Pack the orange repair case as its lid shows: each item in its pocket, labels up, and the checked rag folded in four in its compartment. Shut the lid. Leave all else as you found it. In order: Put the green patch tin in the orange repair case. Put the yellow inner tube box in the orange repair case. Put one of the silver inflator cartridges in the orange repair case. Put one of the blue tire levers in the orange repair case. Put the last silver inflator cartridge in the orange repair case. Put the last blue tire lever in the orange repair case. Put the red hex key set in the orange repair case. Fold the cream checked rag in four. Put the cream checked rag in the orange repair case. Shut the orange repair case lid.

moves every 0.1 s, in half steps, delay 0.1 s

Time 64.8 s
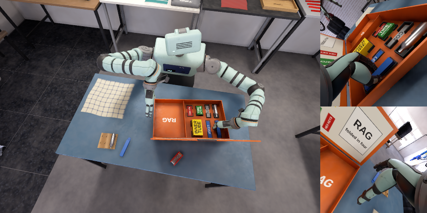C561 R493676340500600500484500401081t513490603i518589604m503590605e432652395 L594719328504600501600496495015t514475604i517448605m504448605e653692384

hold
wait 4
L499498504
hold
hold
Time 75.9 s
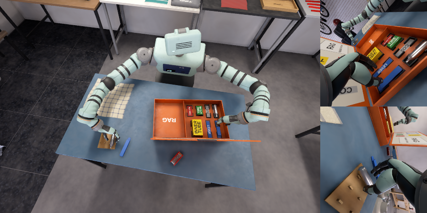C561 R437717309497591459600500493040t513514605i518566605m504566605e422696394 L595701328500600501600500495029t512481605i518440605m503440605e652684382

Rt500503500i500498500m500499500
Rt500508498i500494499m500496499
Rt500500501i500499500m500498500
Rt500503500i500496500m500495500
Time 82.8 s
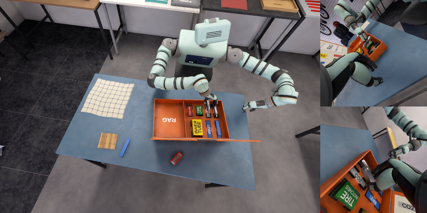C561 R582707361498595470600501497016t513524604i518553606m503554605e496691397 L637701352500600501600500495029t512481605i518440605m503440605e693684405

R502520502
hold
hold
hold
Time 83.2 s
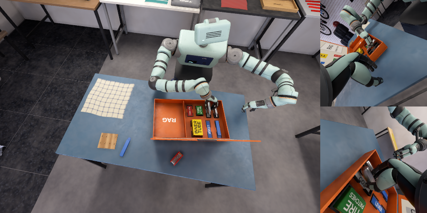C561 R584713361499595470600501498016t513524604i518553606m503554605e497695397 L636701352500600501600500495029t512481605i518440605m503440605e694684405

hold
hold
R495496503
hold
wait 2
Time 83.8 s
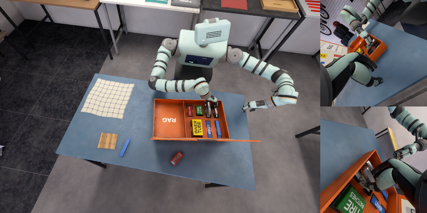C561 R584713361499595470600500498016t513524604i518553606m503554605e497695397 L636701352500600501600500495029t512481605i518440605m503440605e694684405

R498504500500502500500
R498510498
R498514500
R500514500
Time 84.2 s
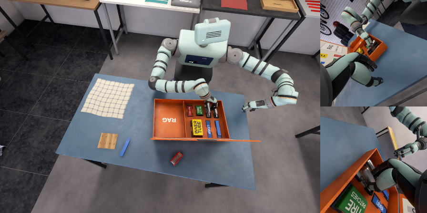C561 R584715361499595470600501497016t513524604i518553606m503554605e497696397 L637701352500600501600500495029t512481605i518440605m503440605e694684405

R498508498
R499502494498500500500
R498502498492500498500e504518503
R498502502488500500500
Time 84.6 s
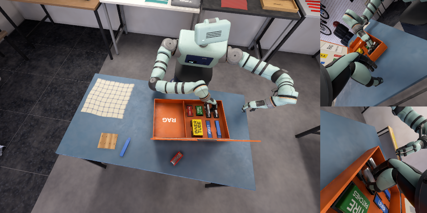C561 R584717359499595469600500497016t513524604i518553606m503553605e497698397 L637701352500600501600500495029t512481605i518440605m503440605e694684405

R497504505486500499500
R499506506486500499500
R499502506492500500500
R499500504
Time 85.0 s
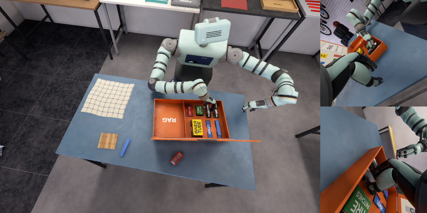C561 R584718360499591459600500497016t513524604i518553606m503553604e496701398 L636701352500600501600500495029t512481605i518440605m503440605e694684405

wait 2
Rt501514496i500489497m500497499
Rt500505499i500496499m500499500
Rt500499500i500501500m500501500
Rt500499500i500502500
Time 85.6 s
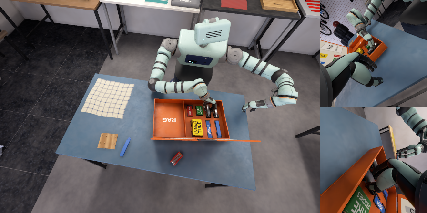C561 R584718360499591459600500497017t513523605i518553606m503553605e496701398 L636701352500600501600500495029t512481605i518440605m503440605e693684405

Rt500499500i500502500m500502500
Rt500498500i500503500m500503500
Rt500495500i500508500m500507500
Ri500509500m500508501
Rt500498500i500508500
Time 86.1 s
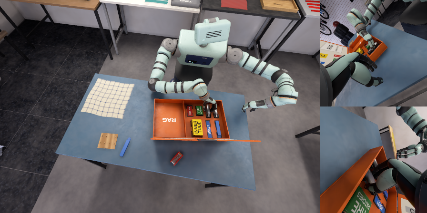C561 R584718360499591459600500497026t513519605i518557605m503558605e496701398 L636701352500600501600500495029t512481605i518440605m503440605e693684405

Ri500506500m500502501
R498496502m500499500
R498486502
R497474504i500499500
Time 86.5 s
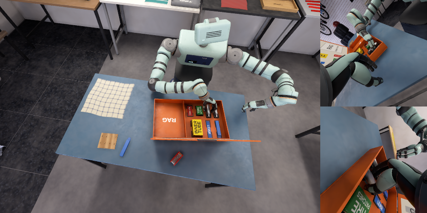C561 R584718360499591459600500497032t513518605i518564605m503562606e496701398 L637701352500600501600500495029t512481605i518440605m503440605e694684405

R497464504i500497500
R498454502
R498438502i500498500
R498426502
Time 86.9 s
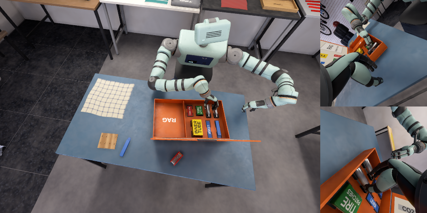C561 R583710360499591459600500497031t513518605i518562605m503561605e496696397 L636701352500600501600500495029t512481605i518440605m503440605e694684405

R498422502i500499500
R499432504
R499470504
R500508502
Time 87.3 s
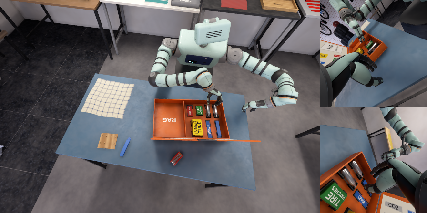C561 R583695360499591459600500497030t513518605i518561605m503561605e498685396 L637701352500600501600500495029t512481605i518440605m503440605e694684405

R498516502
hold
hold
hold
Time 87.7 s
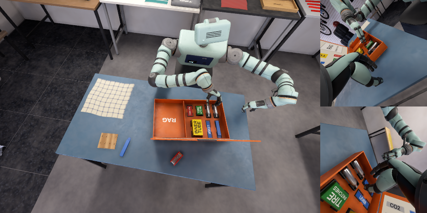C561 R583698360499591459600500497030t513518605i518561605m503561605e497686396 L636701352500600501600500495029t512481605i518440605m503440605e693684405

hold
B505495500
B514486500
B524476501
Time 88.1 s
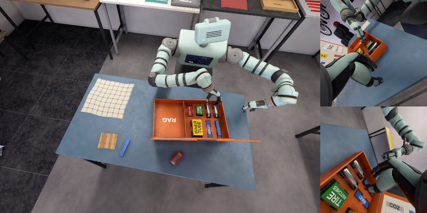C561 R583698359499591459600500497030t513518605i518561605m503561605e496686396 L636701351500600501600500495029t512481605i518440605m503440605e693684405

B532468500
B538462500
B542458501
B543458501
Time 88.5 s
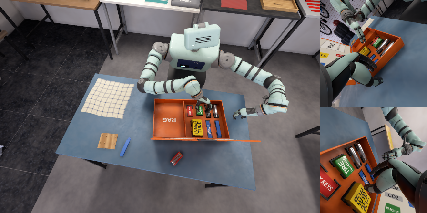C561 R565698346499591460600500497030t513518605i518561605m503561605e481687385 L618701338500600501600500495029t512481605i518440605m503440605e677685393

B541460500
B536463500
B530470500
B522478500
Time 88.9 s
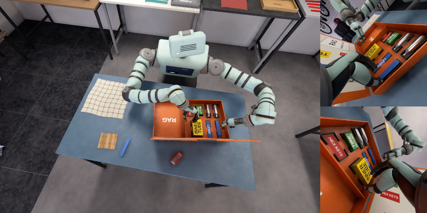C561 R545698332499591460600500498030t513518605i518561605m503561605e462686370 L598701324501600501600500495029t512481605i518440605m503440605e658684379

B512488500
hold
hold
hold
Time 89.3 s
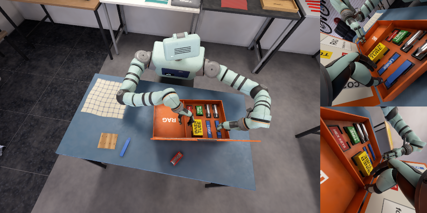C561 R540698329499591459600500498030t513518605i518561605m503561605e454686364 L594701320500600501600500495029t512481605i518440605m503440605e651684375

hold
hold
hold
hold
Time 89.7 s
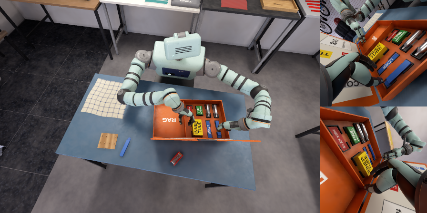C561 R541698328499591460600500498030t513518605i518561605m503561605e455686365 L594701320500600501600500495029t512481605i518440605m503440605e651684374

hold
hold
hold
R475498501502502498500t500495500i500505500m500505500
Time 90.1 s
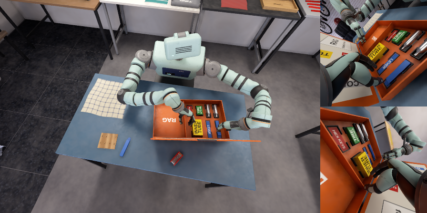C561 R541698329499591459600500498030t513518605i518561605m503561605e455686365 L594701320500600501600500495029t512481605i518440605m503440605e651684374

R451500501504504499500t500493500i500507500m500507500
R427502500508506500500
R406502500511508498500
R390502499513508498500
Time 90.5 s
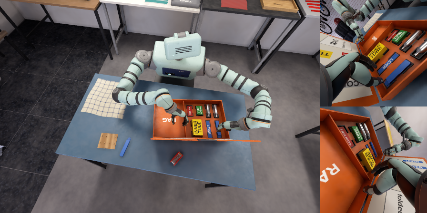C561 R529699328499593463600499494043t513512605i518567605m503567605e447687367 L594701320500600501600500495029t512481605i518440605m503440605e651684374

R380504497513508498500
R378504496513510498500
R378504498515510499500
R376504498515510499500
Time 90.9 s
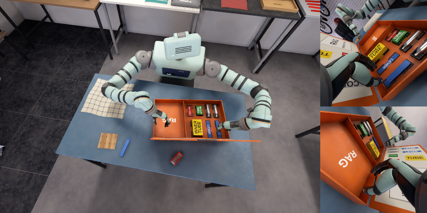C561 R503700327498596472599498487044t513511605i518567605m503568605e429689377 L594701320500600501600500495029t512481605i518440605m503440605e651684374

R376504496515510499500
R376506496515510499500
R377506494515510499500
R382504479515510499500
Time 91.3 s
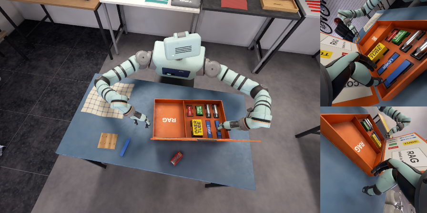C561 R476702327498598483598498480044t513511605i518567605m503568605e417689389 L594701320500600501600500495029t512481605i518440605m503440605e651684374

R394502459517512497500
R427502424517512497500
R463504399515512499500
R488520404510510500500
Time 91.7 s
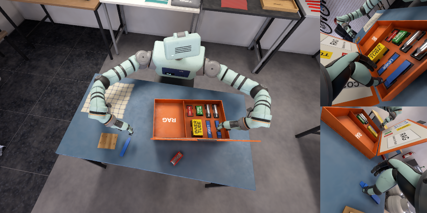C561 R457703314501600495596498472044t513511605i518567605m503568605e417687389 L594701321500600501600500496029t512481605i518440605m503440605e651684374

R499536424506508501500
R502540460502504502500
R500536488
R500520500
